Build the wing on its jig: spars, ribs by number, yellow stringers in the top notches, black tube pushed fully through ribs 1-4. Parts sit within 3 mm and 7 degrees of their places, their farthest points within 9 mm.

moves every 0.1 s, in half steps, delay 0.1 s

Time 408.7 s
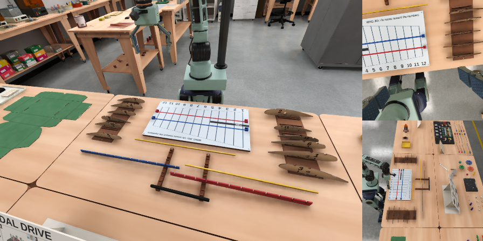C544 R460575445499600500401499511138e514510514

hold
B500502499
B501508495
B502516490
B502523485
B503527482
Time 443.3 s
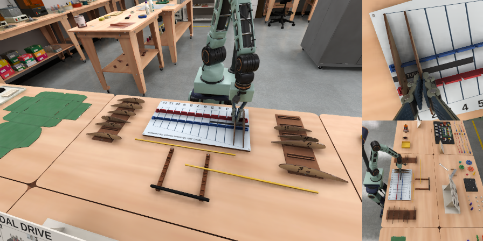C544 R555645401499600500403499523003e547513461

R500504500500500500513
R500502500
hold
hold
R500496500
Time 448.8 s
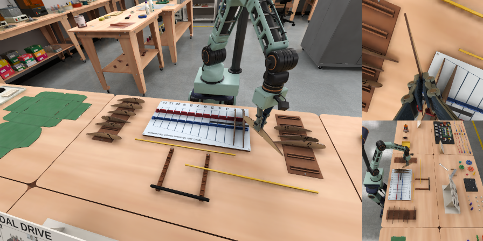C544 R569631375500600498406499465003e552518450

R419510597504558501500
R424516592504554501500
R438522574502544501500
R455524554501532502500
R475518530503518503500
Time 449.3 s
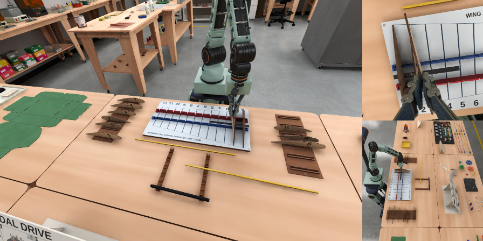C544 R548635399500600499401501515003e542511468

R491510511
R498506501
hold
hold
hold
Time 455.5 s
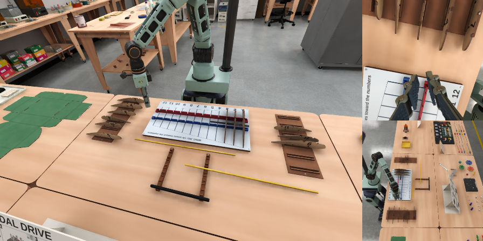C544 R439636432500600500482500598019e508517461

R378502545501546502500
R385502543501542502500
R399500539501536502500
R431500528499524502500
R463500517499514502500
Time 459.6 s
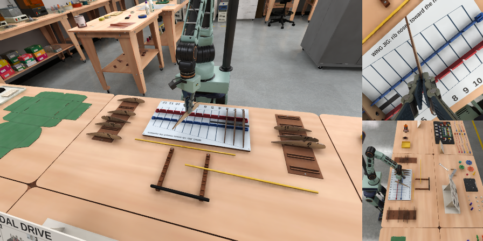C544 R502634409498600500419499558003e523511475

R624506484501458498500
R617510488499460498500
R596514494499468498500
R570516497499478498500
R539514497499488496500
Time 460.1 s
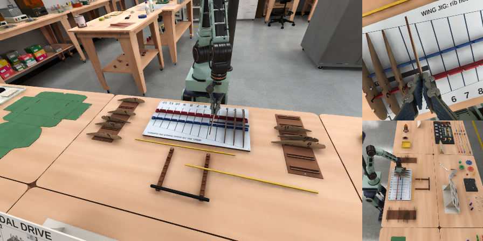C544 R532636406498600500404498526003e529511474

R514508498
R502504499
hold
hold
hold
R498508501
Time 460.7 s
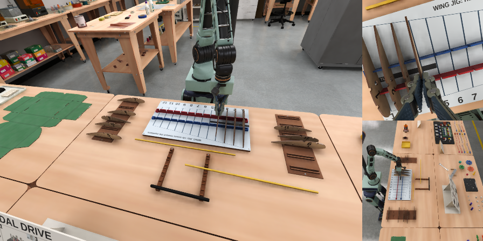C544 R535638406500600500403500523003e530512473

R498518501502500501500
R500528500
R500534500
R501530502
R499524502
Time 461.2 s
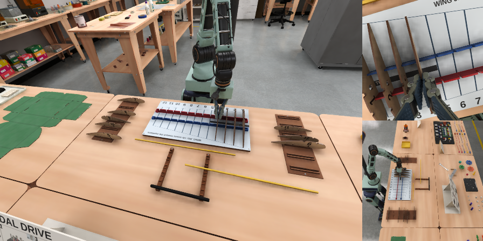C544 R535644406499600501403499523003e532513468

R498520501
R498516501
R500514500
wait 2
R500508500
R500502500500500500513
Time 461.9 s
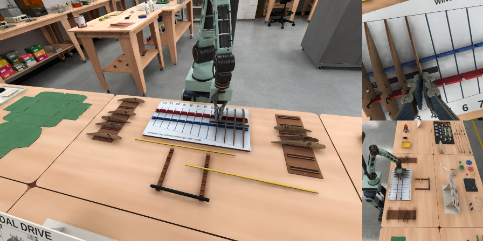C544 R535646406499600500403499523003e532514466

R500500500
hold
hold
R500498500
R500486500
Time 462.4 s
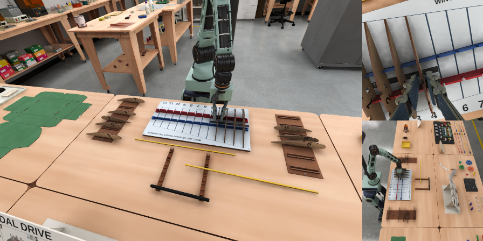C544 R535646406499600500403499523019e532513467

R500472500
R498458501
R494454500
R478466496500506500500
R454486492500514500500
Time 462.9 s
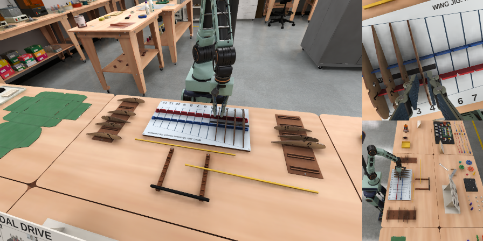C544 R534638406499600500403499523019e530512473

R420498487500526500500
R394502484500534500500
R379502482500538500500e491508469
R374500479500540500500
R372500480501540502500
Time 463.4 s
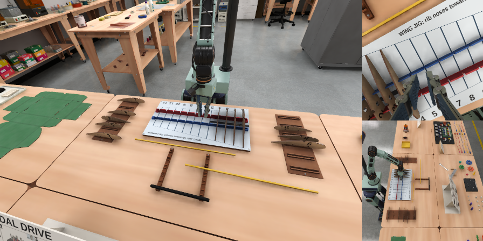C544 R512636403500600500412500547019e527512470

R370500480501540502500
R372500482499540502500
R370500480499542502500
R372502482499540502500
R372502480499540502500
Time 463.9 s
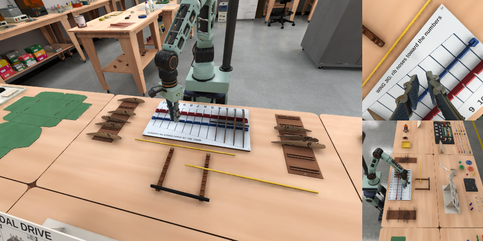C544 R477636397500600501436500577019e520518456

R372500480500540500500
R370500480500540500500
R370502482499540502500
R370502480499540502500
R370500480499540502500
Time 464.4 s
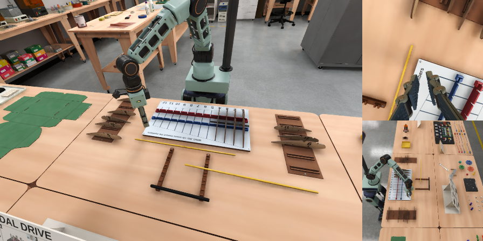C544 R442636393500600501468499595019e505529440

R370502480499540502500
R372500482499540502500
R374500481498540501500
R385500482496536501500
R400500482497530503500
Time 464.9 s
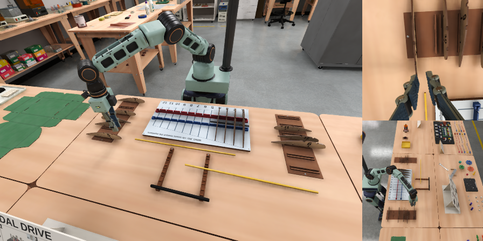C544 R407636388500600501506498600019e481551431

R432500486499520502500
R460500490499512502500
R480498495
R495498497498502501500
hold
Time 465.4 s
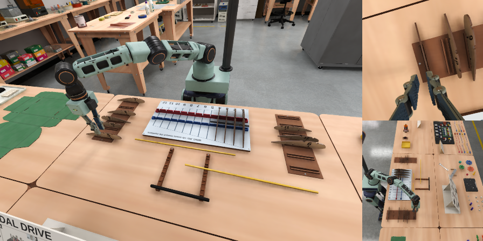C544 R391636385500600501523499597019e464570434

hold
R501508512498500501494
R505522526
R506540523501500502500
R505554509
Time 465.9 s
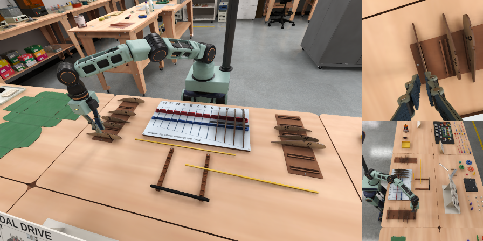C544 R391638388500600500524500597013e466566434

R502548501e506514486
R500530500500500500487
R500514500
hold
hold
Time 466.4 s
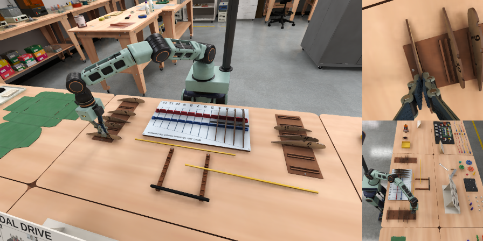C544 R392648389499600500524500597003e468567431

R500500500
R500490500
R504474501500498500500
R522448504500492500500
R545432506500484500500
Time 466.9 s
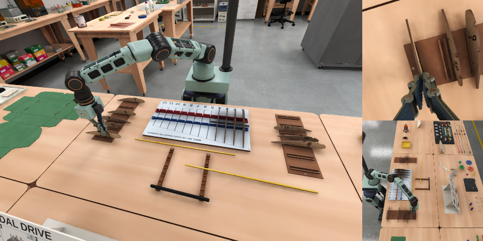C544 R392644389499600500523500597003e469565432

R577442509502474499500
R606466514502464499500
R621488516502460499500
R626496519502458499500
R628500520502458499500
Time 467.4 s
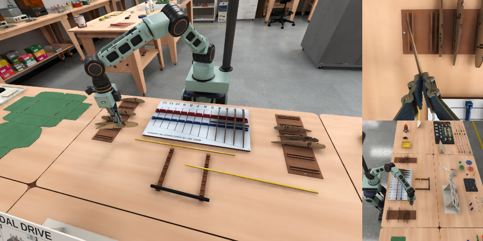C544 R417634393499600499493501600003e489542434

R626500521502458499500e581436536
R628500520503458497500
R628500518503458497500
R626500519502458499500
R626498519502458499500
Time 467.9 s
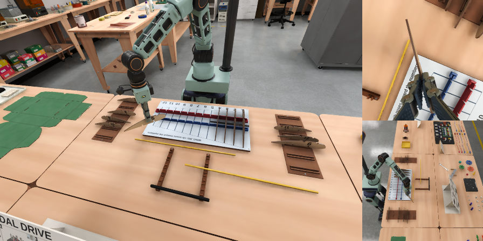C544 R452634398499600500455500589003e510524446

R626498519501456498500
R626500519501456498500
R624500519501458498500
R626500519502458499500
R626500519502458499500
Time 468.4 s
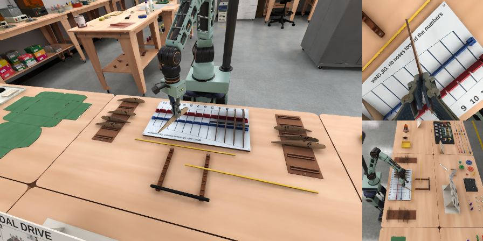C544 R486634403499600500423499564003e522514463

R624500519501460498500
R621506518501460498500
R617510517501460498500
R593514513501468498500
R565516509499478498500
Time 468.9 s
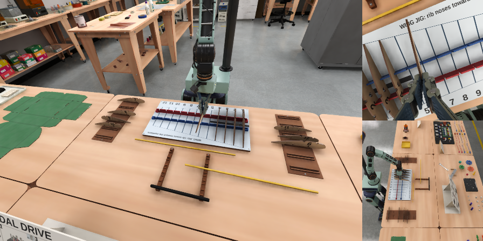C544 R518636407498600500405499531003e526511475

R535514505499488498500
R513508503
hold
hold
hold
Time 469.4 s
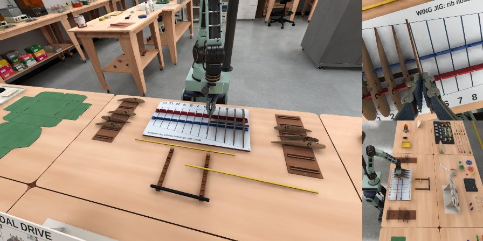C544 R525638408499600500403499523003e528511475

R499508498
R498518499502502499500
R498530501
R500534500
R500530500
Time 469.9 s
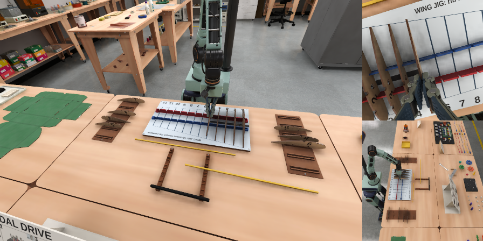C544 R525643408500600501403499524003e529512471

R500524500
R500518500
R500514500
R500514500
hold
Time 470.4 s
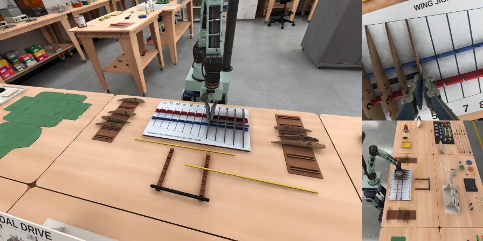C544 R525646408500600500403500524003e530513468

hold
R500508500
R500502500500500500513
R500500500
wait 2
R500498500
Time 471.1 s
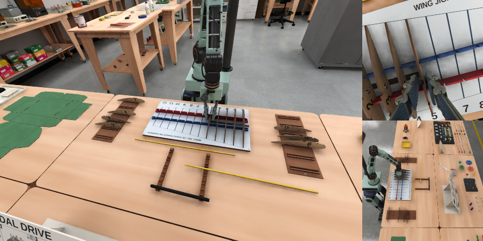C544 R525646408500600500403500524019e529513468

R500486500
R500472500
R502458499
R505452496500502500500
R521466488500510500500
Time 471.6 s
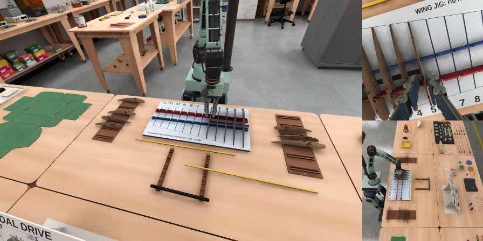C544 R525639408500600500403500524019e528512472

R545488477502520499500
R576500460502534501500
R599502447500548500500
R614500441500554500500
R616500440500556500500e562526454
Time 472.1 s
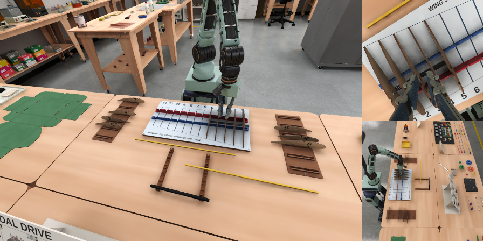C544 R543636398499600501414499552019e533513469

R616502440498556501500
R618502440498556499500
R618500438498558499500
R617502436499558498500
R618502438499558498500
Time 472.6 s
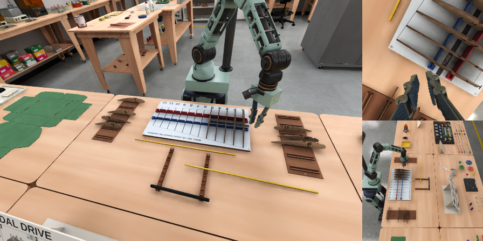C544 R575636382499600501452499588019e551522456

R618502438498556499500
R616500438498556501500
R614502439498556501500
R606502441498552499500
R591500447498544499500
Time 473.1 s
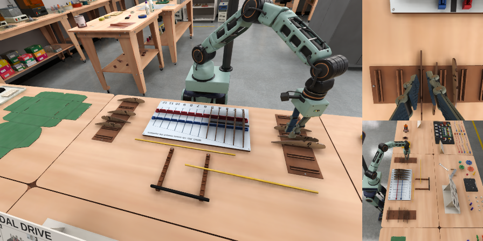C544 R607636366499600501503499600019e570541443

R563500464498530499500
R534502480499518498500
R512498490
hold
hold
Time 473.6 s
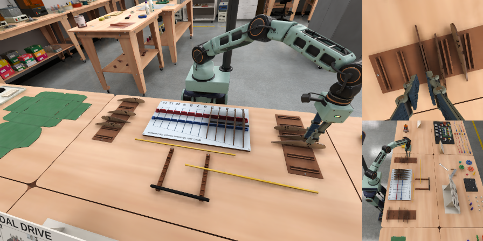C544 R619636359499600501523500597019e577556435

R500500500
R501502502499500498494
R503510512
R506520521500502500500
R505540517
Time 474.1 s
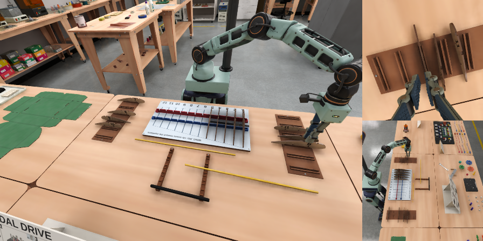C544 R619638361500600500523500597013e577555436

R500554508
R498548501
R500528500500500500487
R500512500
hold
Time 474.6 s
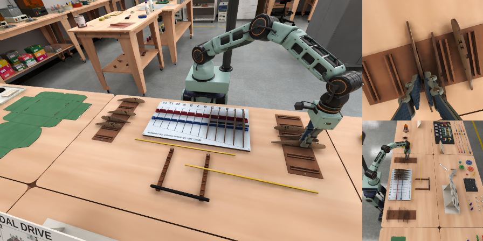C544 R619648362500600500523500597008e579556437

hold
R500498500
R498488501
R494470502498498501500
R476438511500490500500
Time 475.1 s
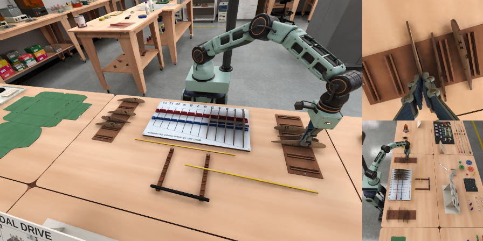C544 R619647363500600500523500597003e579556437

R455416523500480500500
R421424537500466500500
R396452550500454500500
R382478554502450501500
R378492555502448501500
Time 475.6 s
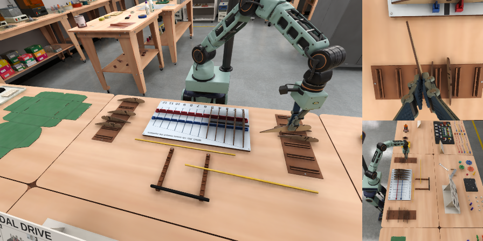C544 R600630372501600499494501600003e568536447

R379500557502448501500e434440546
R379500557501448502500
R376500555501446502500
R376500555501446502500
R378498555501448502500
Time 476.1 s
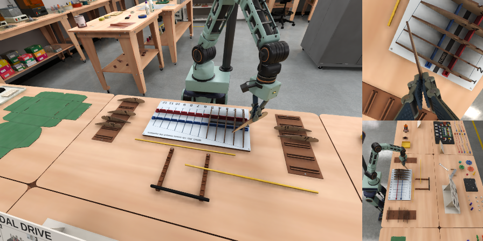C544 R567630387500600499448501585003e548519460

R377498557501448502500
R378502555502448501500
R378506555502446501500
R380514552501446502500
R386524553501450502500
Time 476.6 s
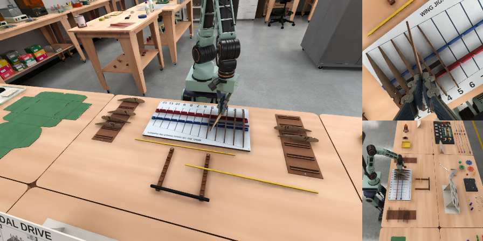C544 R534631402501600500413501550003e531512473

R404530543501460504500
R430530530501470504500
R461522515501482502500
R485514506
hold
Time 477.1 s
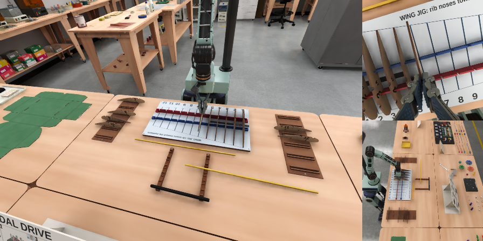C544 R515638411500600500403500523003e526511476

hold
hold
R500510500
R501520502
R501530502
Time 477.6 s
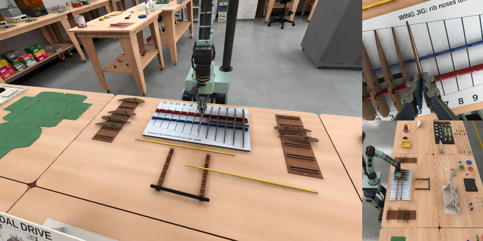C544 R515640411499600500403499524003e526511475

R500532500
R500530500
R500526500
R500520500
R500514500
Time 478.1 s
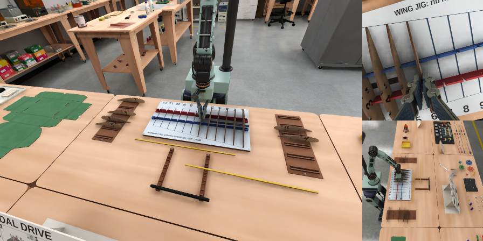C544 R515647411499600500403499523003e527513469

hold
hold
R500508500
R500502500501500502513
R500500500
hold
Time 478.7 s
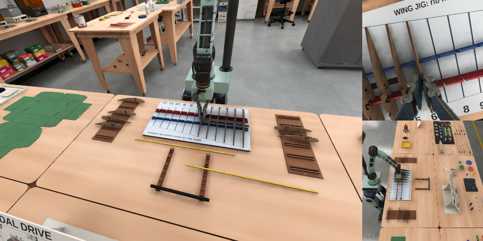C544 R515647411499600500403499524009e528513469

hold
R500498500
R500488500
R500472500
R500456500
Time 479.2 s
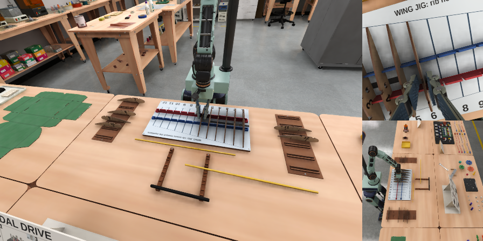C544 R515645411499600500403499523019e527512470

R496450501499502498500
R479464506499508498500
R454486513500518500500
R422498524500532500500
R397500533500542500500
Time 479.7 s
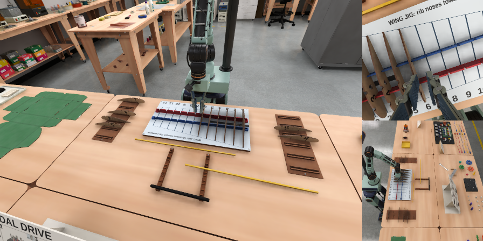C544 R508637413499600500406499533019e525510478

R384500539500546500500
R377500543501550502500
R378500547501550502500
R381500548501550502500e486506471
R379502549501550502500e485510461
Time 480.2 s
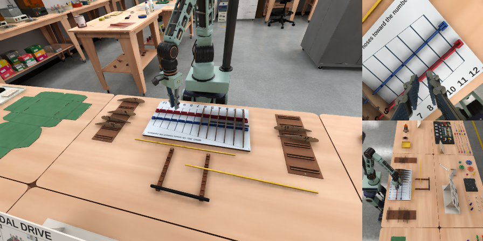C544 R476637425500600500429501571019e520511478

R381502550501550502500
R382500552501550502500
R380500554501550502500
R383502556501550502500
R386502559501550502500
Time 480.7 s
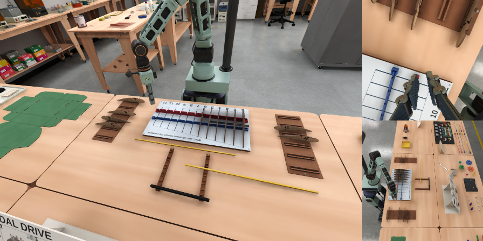C544 R444637439500600500470501595019e512515466

R386500561501550502500
R389500562501548502500
R398502558501544502500
R413502552501538502500
R441500535501526502500
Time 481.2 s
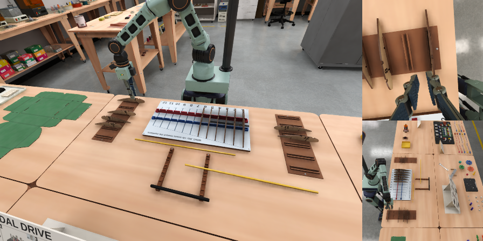C544 R415637456500600500514500599019e493524455

R466500520501516502500
R488500508
hold
hold
R500498500501500502500
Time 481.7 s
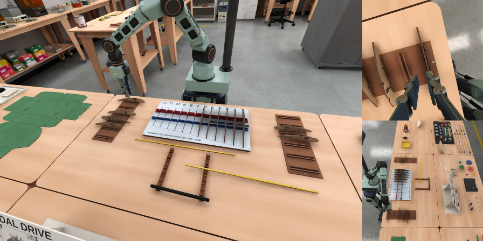C544 R408637460500600500524500597019e486528454

hold
R504506507500500500494
R507516519
R508530523
R506548515
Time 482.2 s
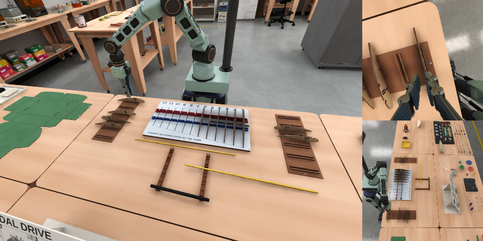C544 R409639462499600500524500597013e486528454

R504552505
R501540502e486516485
R501522502501500502487
hold
hold
